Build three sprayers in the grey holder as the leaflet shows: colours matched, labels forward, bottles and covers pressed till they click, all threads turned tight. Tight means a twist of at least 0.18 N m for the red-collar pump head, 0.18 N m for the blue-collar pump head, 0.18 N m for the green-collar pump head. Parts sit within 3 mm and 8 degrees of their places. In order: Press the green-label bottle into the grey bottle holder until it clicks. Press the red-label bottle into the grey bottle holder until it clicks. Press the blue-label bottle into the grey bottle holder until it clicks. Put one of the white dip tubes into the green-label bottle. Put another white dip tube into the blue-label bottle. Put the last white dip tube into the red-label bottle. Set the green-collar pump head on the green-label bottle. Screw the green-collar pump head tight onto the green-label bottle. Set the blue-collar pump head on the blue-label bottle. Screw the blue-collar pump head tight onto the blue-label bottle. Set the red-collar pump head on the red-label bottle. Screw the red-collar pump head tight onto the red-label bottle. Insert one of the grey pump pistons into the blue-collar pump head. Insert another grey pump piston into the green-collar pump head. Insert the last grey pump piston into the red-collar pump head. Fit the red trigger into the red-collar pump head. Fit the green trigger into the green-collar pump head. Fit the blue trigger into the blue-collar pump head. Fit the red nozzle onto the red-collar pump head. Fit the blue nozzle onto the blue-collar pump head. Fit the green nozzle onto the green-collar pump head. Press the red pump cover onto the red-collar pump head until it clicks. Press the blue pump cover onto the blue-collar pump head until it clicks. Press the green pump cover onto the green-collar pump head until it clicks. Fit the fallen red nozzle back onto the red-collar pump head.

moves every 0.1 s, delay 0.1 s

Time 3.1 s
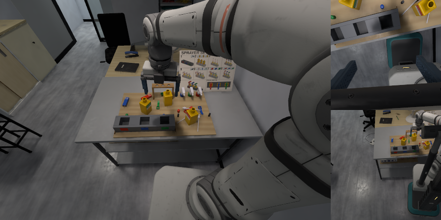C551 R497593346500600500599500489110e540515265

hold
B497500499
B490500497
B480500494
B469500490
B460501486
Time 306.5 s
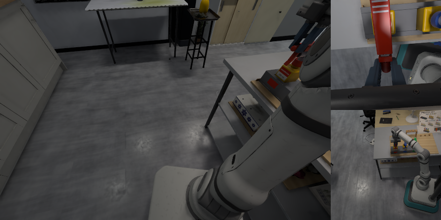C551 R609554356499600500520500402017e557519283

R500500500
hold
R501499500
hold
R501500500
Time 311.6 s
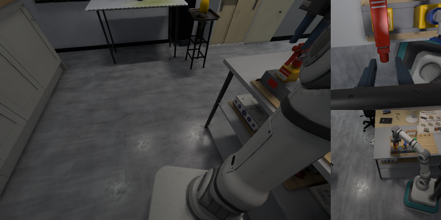C551 R606547352504600500520500402039e553518279

R499461455505500477500
R502464455504500477512
R502472465503500481500
R501481476502500487500
R501492489501500493500
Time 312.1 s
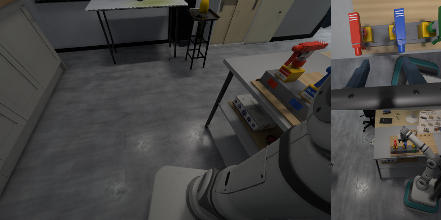C551 R607531334537592507520499402060e539515259

R500497496
hold
hold
hold
hold
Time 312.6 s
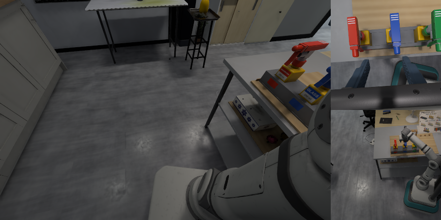C551 R606530333540592507520499402060e538515257

hold
hold
hold
hold
hold
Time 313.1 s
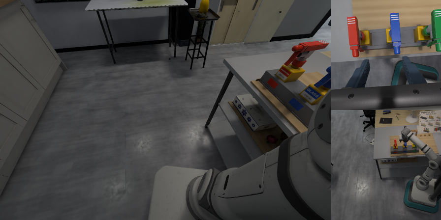C551 R606530333540592507520499402060e538515257

done
